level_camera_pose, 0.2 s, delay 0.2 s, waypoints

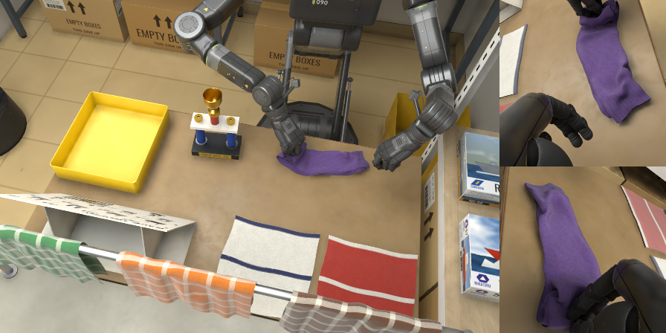R 139 1146 799, -2 100 2, 69 3 -72, 0, tips 14 39 125, 24 51 126, 5 52 125, -10 43 56, -22 42 51. L 424 1087 715, 21 98 4, 96 -21 19, 32, tips 15 -23 124, 23 -70 126, 6 -70 125, -10 -41 66, -21 -39 60. Base. Camera 1173, 1 84 54, 100 -1 0
R535786450498600502569503428000t500500500i500500500m500500500r500500500l500500500 L606772429521598504596479519032t500500500i500500500m500500500r500500500l500500500 B500500500

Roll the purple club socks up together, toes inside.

R532786452496600505569506428000t505536482i495482491m499486492l501499501 L606772429520598504596480519032t500501500m500499500r500500499 B500500501
